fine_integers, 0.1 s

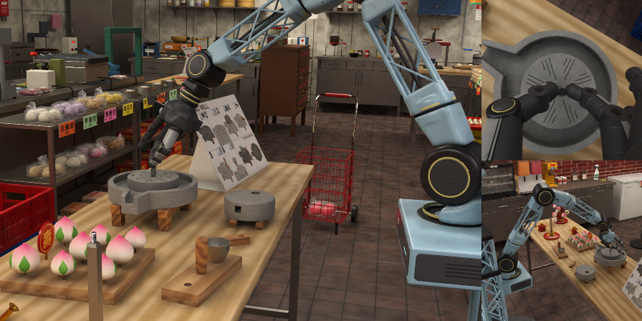R 823 -140 169, 48 13 -87, 38 -92 7, 8, tips 0 -17 176, 30 96 176, 0 15 178, -30 107 171. Camera 313 1403 539, 17 -96 -22, -98 -18 3
82328,-14026,16896,-29420,-6139,-7956,842,0,-1666,17554,3034,9551,17593,0,1506,17775,-3034,10749,17066

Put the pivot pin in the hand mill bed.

82327,-13973,16651,-29422,-6153,-7973,0,0,-797,17242,3034,9557,17587,0,121,17258,-3034,10810,17044
